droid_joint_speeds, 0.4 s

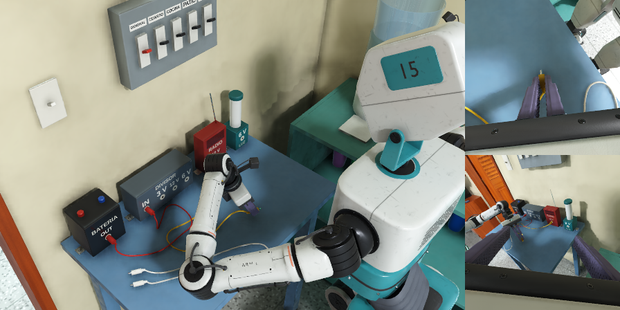R joints -19 71 83 119 -46 89 14, 301 -324 394, 58 71 -39, 60 -70 -39, 128. L joints 60 46 -56 109 -85 91 -51, 399 122 46, -14 -42 -90, -95 32 0, 11. Torso joints 275. Base. Camera -209 812 1111, 52 -52 -68, -69 -72 1

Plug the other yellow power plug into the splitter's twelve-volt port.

[0.00, 0.00, 0.00, 0.00, 0.00, 0.00, 0.00, 0.00, 0.03, 0.21, 0.13, 0.13, -0.19, -0.22, 0.97, 1.00, 0.000, 0.000, 0.000, 0.000]
